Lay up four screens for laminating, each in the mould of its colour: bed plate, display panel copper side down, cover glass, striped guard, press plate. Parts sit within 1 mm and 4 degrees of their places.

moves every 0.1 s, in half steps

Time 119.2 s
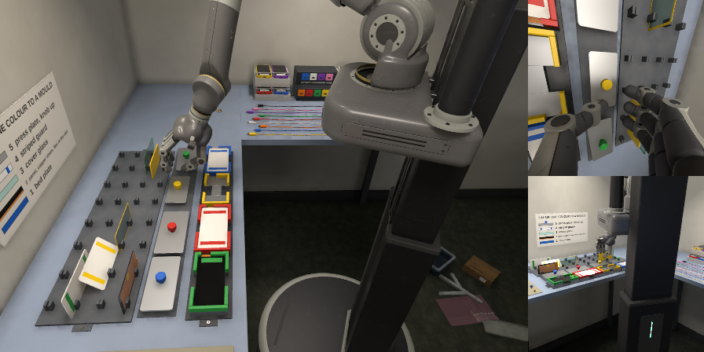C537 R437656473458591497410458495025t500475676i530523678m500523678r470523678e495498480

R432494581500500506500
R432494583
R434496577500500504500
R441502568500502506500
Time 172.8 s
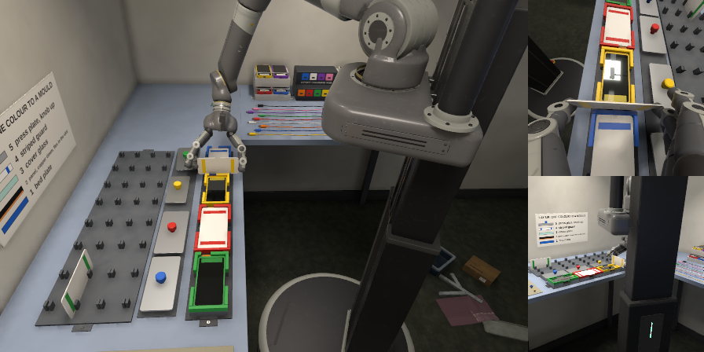C537 R468665485497577437401491494128t500421676i530594677m500573678r470595676e508522506

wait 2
R500500500
hold
R500502500
R500510500
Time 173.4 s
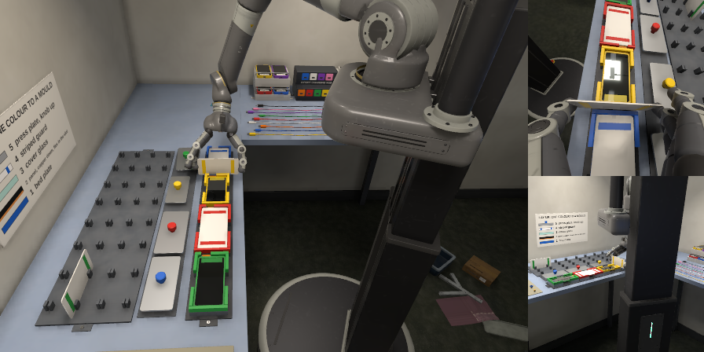C537 R468665485497577437401491494128t500421676i530594677m500573678r470595676e508523507

R500518500
R500520500
R500518500
R500514500
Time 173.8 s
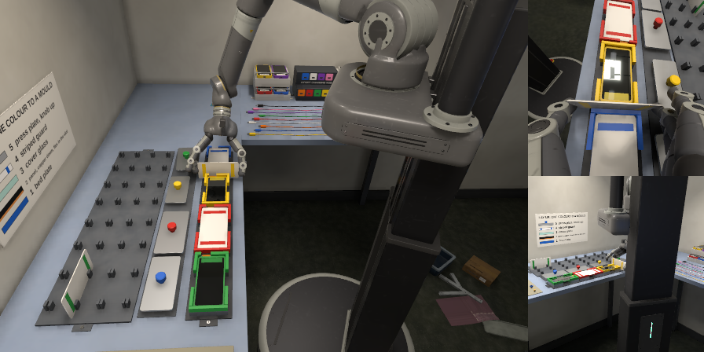C537 R468669485497577436401491494128t500421676i530594677m500573678r470595676e507527507

R500508500
R500504500
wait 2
Rt500514503m500481502
Rt500505501m500494501
Rt500499500m500501500
Rt500498500m500502500
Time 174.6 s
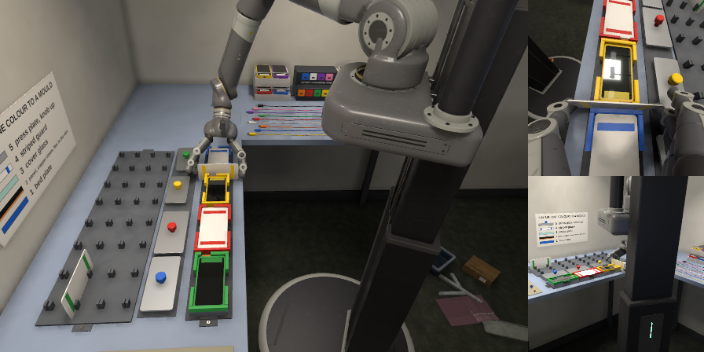C537 R468670485497577437401491494131t500420676i530594677m500574678r470595676e507528507

Rt500496500m500502500
Rt500496500m500503500
Rt500495500i500515492m500508500r500514493
Rt500498500i500517491m500507500r500520489
Ri500520488r500520488
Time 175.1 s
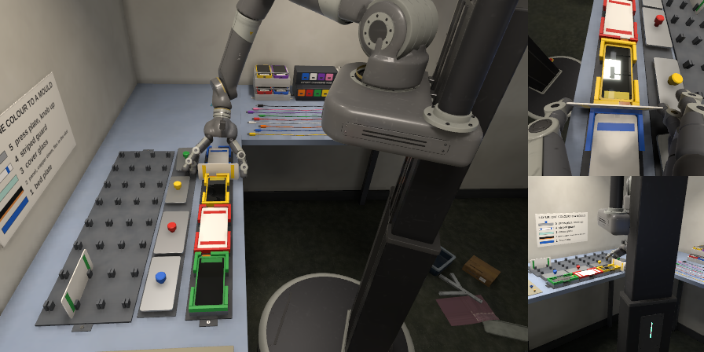C537 R468670485497577437401491494145t500414676i530608670m500583678r470610669e507528507

Ri500516489r500516489
Ri500513490r500511491
R500492500i500509493r500507494
R500480504r500503497
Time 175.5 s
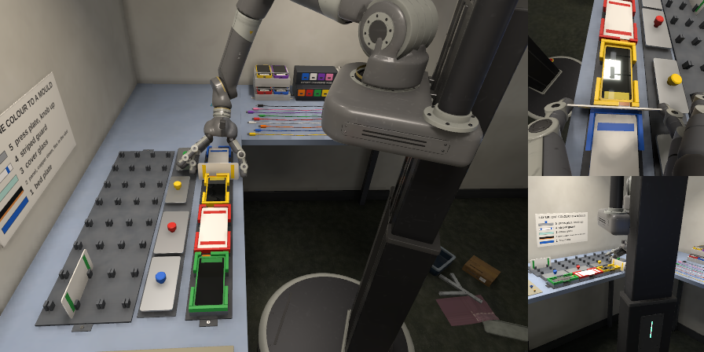C537 R468669485497577437401491494145t500415676i530623658m500584678r470620661e507527507

R501462508i500503498r500505496
R501448512
R501442512t500499500
R501444512
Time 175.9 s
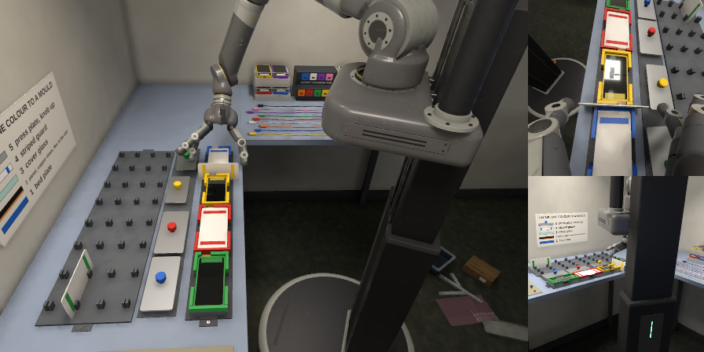C537 R468658487497578437401491494146t500415676i530623658m500584678r470625657e509518507

R501460510i500502498
R500476506
R500488502
hold
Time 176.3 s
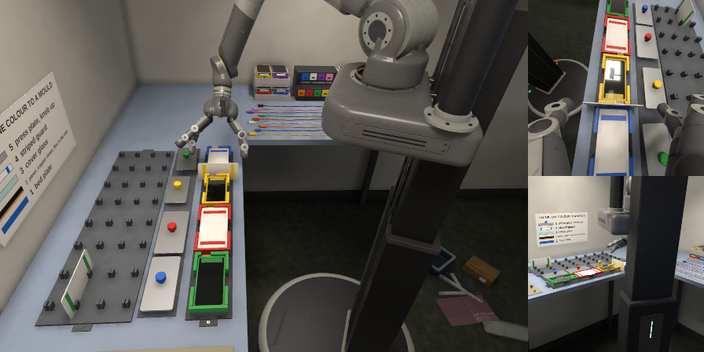C537 R468653489497577437401491494146t500414676i530623659m500584678r470625657e511513506

hold
hold
Ri500501499r500498502
Rt500498500i500494505m500502500r500490508
Rt500496500i500481513m500505500r500478515
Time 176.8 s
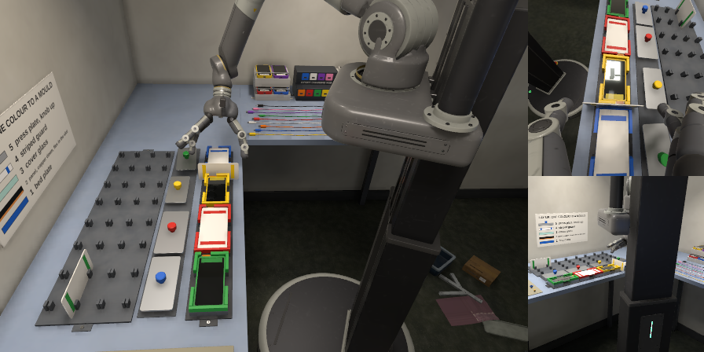C537 R468653489497577437401491494147t500413676i530621660m500584678r470623659e511514506

Rt500494500i500479514m500506500r500476516
Ri500477512r500475513
Rm500502500r500484508
hold
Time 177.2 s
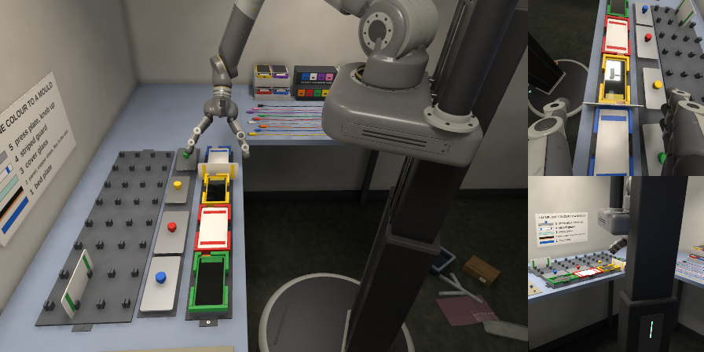C537 R468653488497577437401491494152t500408676i530591678m500590678r470593677e511514506

Ri500498499
hold
R500500500500498502500t500509500i500491500m500491500r500491500
R500500500502494504500t500512500i500487500m500487500r500487500
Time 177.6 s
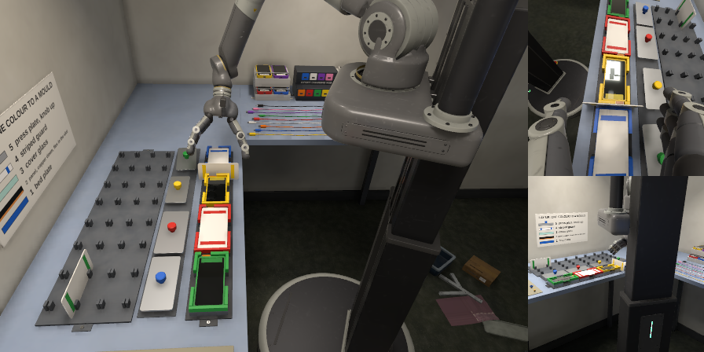C537 R468653488497577437401491493152t500409676i530588678m500588678r470589678e511514506

R500498498504488506500t500512500i500488500m500488500r500488500
R498498496505482508500t500509500i500488500m500489500r500489500
R498498496507476511500t500507500i500488500m500488500r500489500
R500498496509472511500t500507500i500488500m500488500r500489500
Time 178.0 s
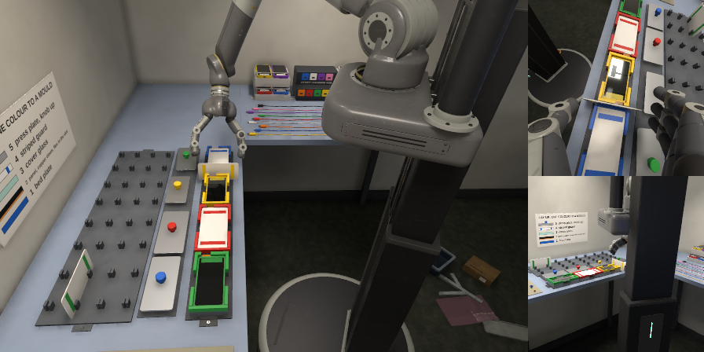C537 R468653488501580440404484477123t500423677i530569678m500570678r470570678e510512505

R500496496509472511500t500507500i500488500m500489500r500489500
R498496496509474511500t500507499i500488500m500488500r500489500
R498498496509474511500t500508499i500488500m500488500r500488500
R500498496507472511500t500509499i500488500m500488500r500488500
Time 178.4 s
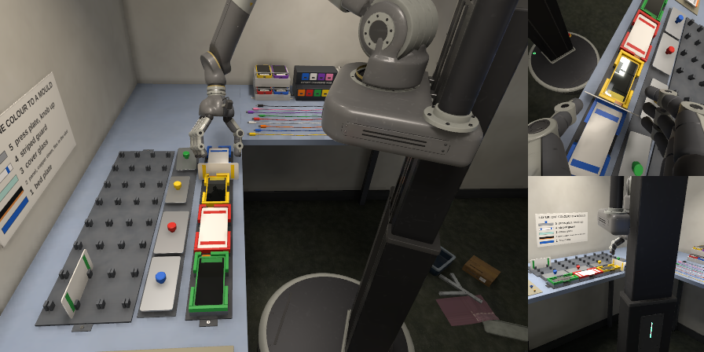C537 R468653487506584446413478457100t500432676i530555678m500556678r470557678e509509502

R500496496507474513500t500510500i500488500m500488500r500488500
R500498496509474513500t500510500i500488500m500488500r500488500
R500498496509474511500t500511500i500488500m500488500r500488500
R498498496507474511500t500511500i500488500m500488500r500488500
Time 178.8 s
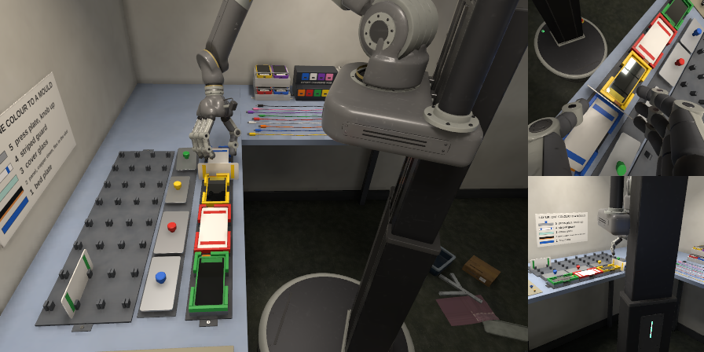C537 R468652486508588453425474439075t500443676i530541678m500542678r470543678e508506500

R498498496507476511500t500511500i500488500m500488500r500488500
R500498496507476511500t500512500i500488500m500488500r500488500
R500498496507476511500t500512500i500488500m500488500r500488500
R500500496507476511500t500512500i500495500m500495500r500489500
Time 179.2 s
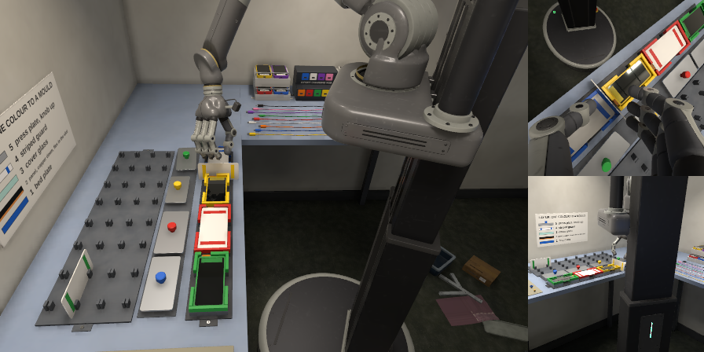C537 R468652486509591459441472425049t500456676i530527678m500528678r470529678e508503499

R500500496507476511500t500512500i500495500m500495500r500494500
R500498496507476509500t500512500i500497500m500496500r500496500
R500500496507476509500t500512500
R500500496507478511500t500501500m500499500r500498500e495486486
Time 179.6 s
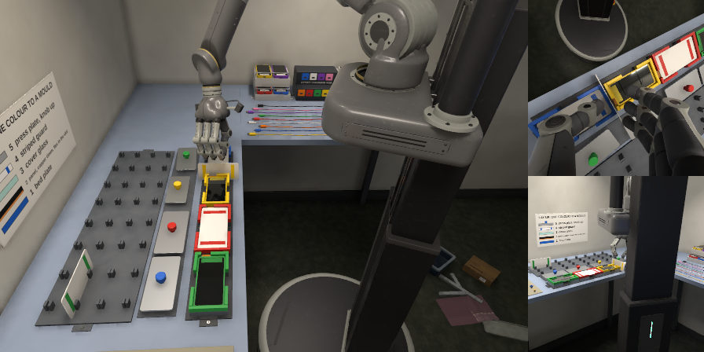C537 R468652485509594466458473414031t500469676i530523678m500524678r470523678e508501497

R502500496507478511500t500505498i500496499m500496499r500496499
R500500496507478509500t500505500i500499500m500499500r500499500
R500502496507478509500t500507498i500498499m500497499r500498499
R500502496507478511500t500511497i500496498m500495498r500496498
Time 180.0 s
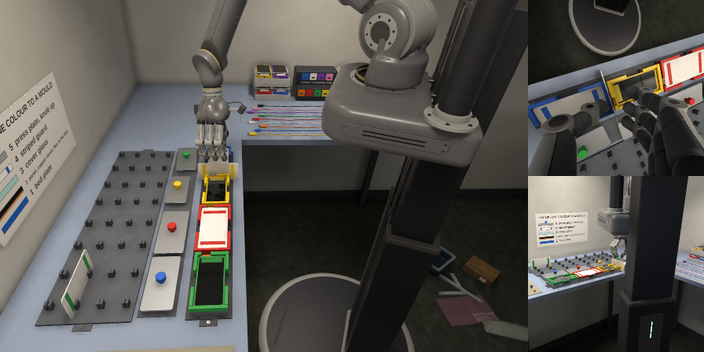C537 R468652484507596473475475406024t500474675i530521677m500521678r470521678e507498494

R500502496505480508500t500499500i500501500m500501500r500501500
R500502498505480508500t500502500i500499500m500499500r500499500
R500502498505480508500t500498502i500503501m500504501r500504501
R502504498507480509500t500501500i500500501m500501500r500501500
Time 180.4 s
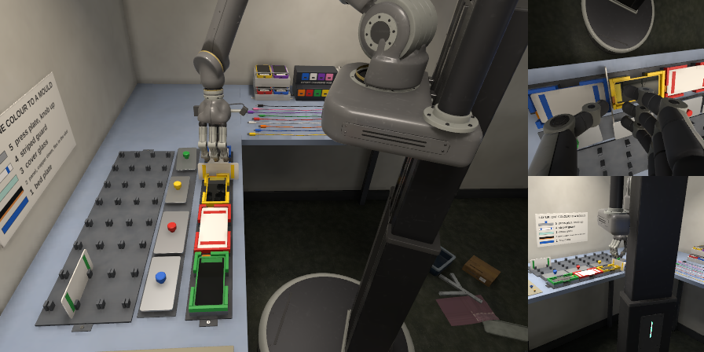C537 R468653484504597478492478403022t500475675i530521677m500521677r470521677e507496493

R502506496507482509500t500499501i500502501m500502501r500502501
R502508496505482508500
R500510498504484506500
R500516498504490504500i500501500
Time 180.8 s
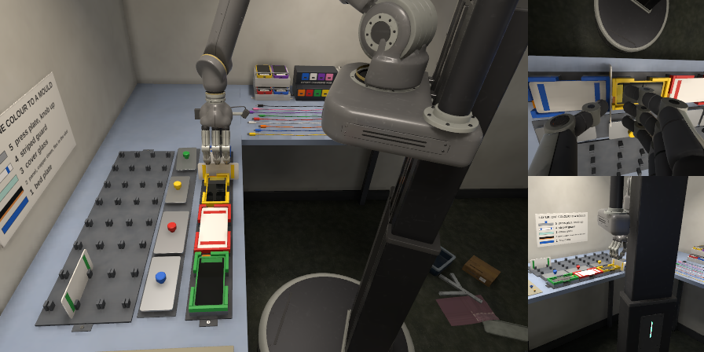C537 R468655483502598482505482402025t500475675i530522678m500523678r470523678e506496492

R500516498
R500508498500498500500
hold
hold
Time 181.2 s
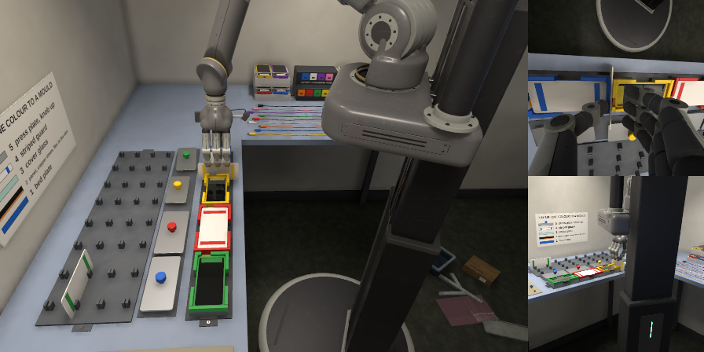C537 R468657483501598482507482402025t500475676i530523678m500523678r470523678e505497492

hold
hold
R500504500t500504500i500495500m500494500r500494500
R500510502
R500514502t500504500i500495500m500494500r500494500
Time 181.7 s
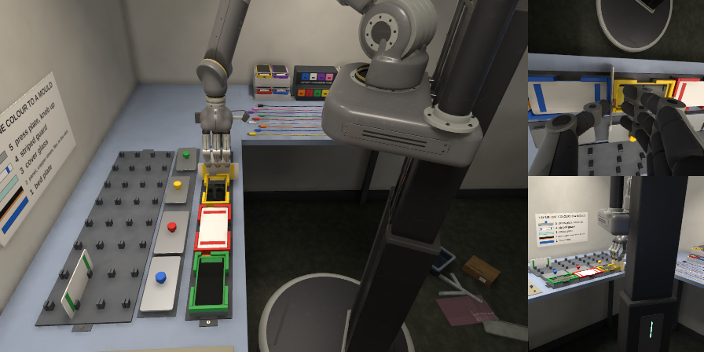C537 R468658484501598482507482402017t500477675i530519678m500518678r470518678e505498493

R500514502t500504501i500495500m500494500r500494500
R502514502t500504501i500495500m500494500r500494500
R500512504t500504500i500495500m500494500r500494500
R500508502t500506500i500495500m500494500r500494500
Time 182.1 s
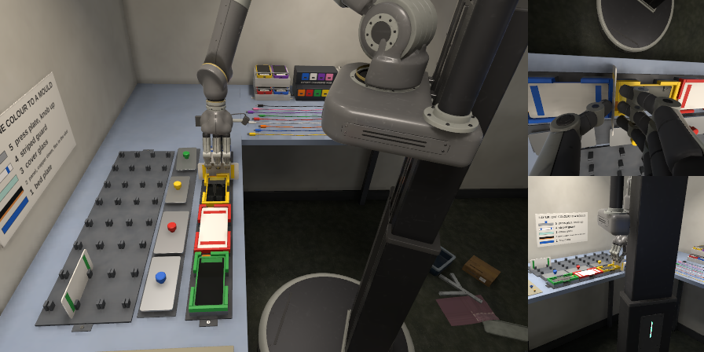C537 R468661484501598482507482402007t500481676i530513678m500512678r470512678e504501494

R500506500t500506500i500495500m500494500r500494500
Rt500505500i500495500
Rt500506500i500495500
Rt500503499i500499500m500498499r500498499
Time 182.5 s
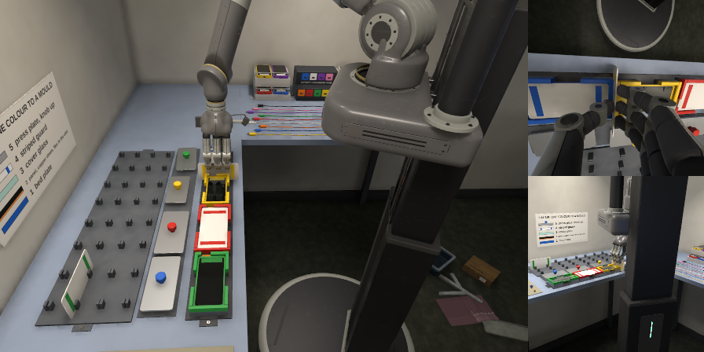C537 R468661484501598482507482402000t500486677i530509679m500508679r470508679e504502494

Rt500506497i500498499m500496498r500496498
Rt500509495i500497497m500494497r500494497
Ri500496497
Rt500510496i500495498m500493498r500494498
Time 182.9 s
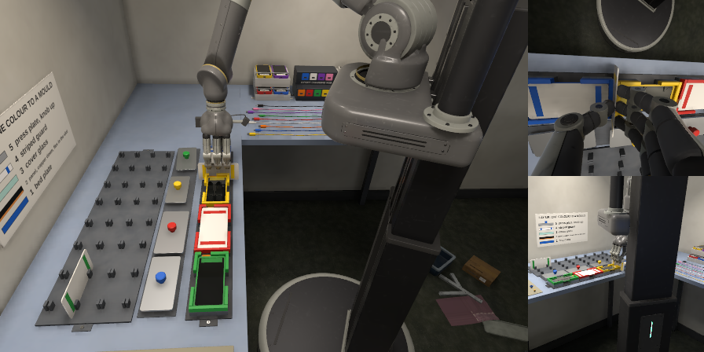C537 R468662484501598482507482402000t500487676i530508677m500507678r470507678e504502494

hold
R500498500
R500486500
R500470500
R500446500
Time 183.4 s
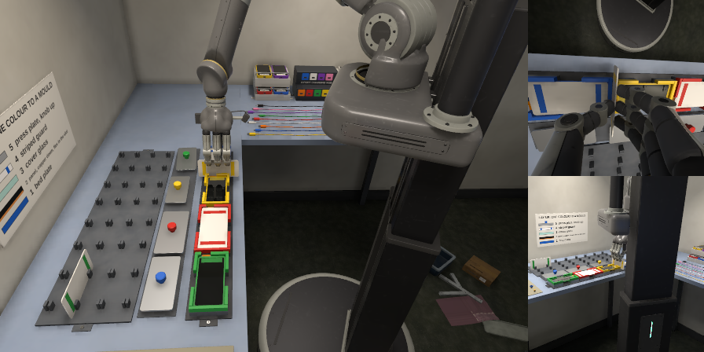C537 R468657484501598482507482402000t500487676i530508678m500507679r470506678e505499493

R500430500500504502500
R502444496496514506500
R505468492489524509500
R505486490485528511500
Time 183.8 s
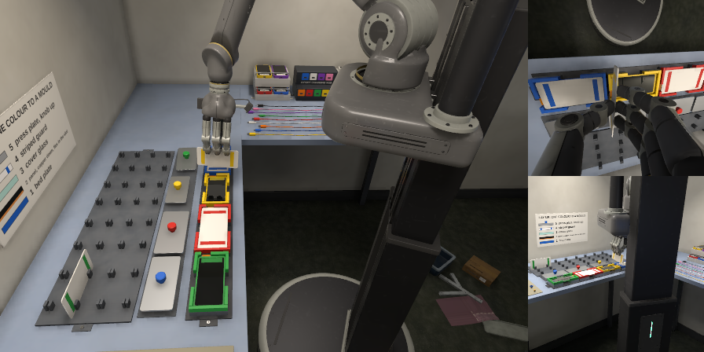C537 R468647483494597478495478403000t500487676i530508678m500507679r470506678e513490494

R503496488485530511500
R503502486485532511500
R503504486485532511500
R505506488487532513500
